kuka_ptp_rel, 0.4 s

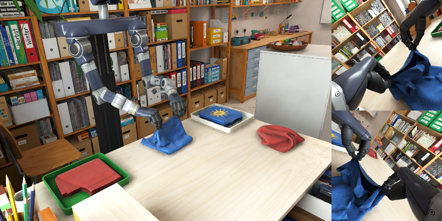R joints -27 21 37 79 39 -54 -60, 602 -93 143, 37 25 -90, 74 51 44, 0, tips 17 38 125, 22 50 126, 6 48 125, -13 48 121, -28 49 109. L joints 20 14 -35 86 23 -35 -17, 583 60 142, 40 -19 -90, -81 39 -44, 0, tips 14 -33 124, 20 -48 125, 4 -47 125, -13 -47 122, -28 -49 109. Torso joints 632. Base. Camera 1509 -846 717, -69 61 -38, 68 73 -5

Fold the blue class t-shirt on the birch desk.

R: PTP_REL {A1 0.41, A2 1.11, A3 -0.21, A4 -0.34, A5 -1.11, A6 -0.66, A7 0.54}
L: PTP_REL {A1 -0.26, A2 0.81, A3 0.11, A4 -0.13, A5 -0.04, A6 -0.48, A7 0.57}
